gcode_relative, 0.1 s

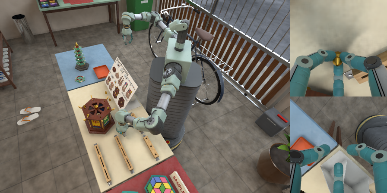R 484 -349 305, 0 0 -100, -80 60 0, 34, tips 0 -25 146, 21 12 147, -22 12 146. L 339 460 21, 0 0 -100, -54 84 1, 9, tips 0 11 146, 12 -7 146, -11 -6 146. Base. Camera 149 1103 1241, 5 -65 -76, -99 -15 7

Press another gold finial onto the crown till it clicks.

T1 G91 G1 X0.0 Y0.0 Z0.0 A0.0 B0.0 C0.0 S34.2
T2 G91 G1 X0.0 Y0.0 Z0.0 A0.0 B0.0 C0.0 S0.0
T2 M100 (index) -1.4 0.9 -1.3
T2 M100 (middle) 1.9 0.7 -1.1
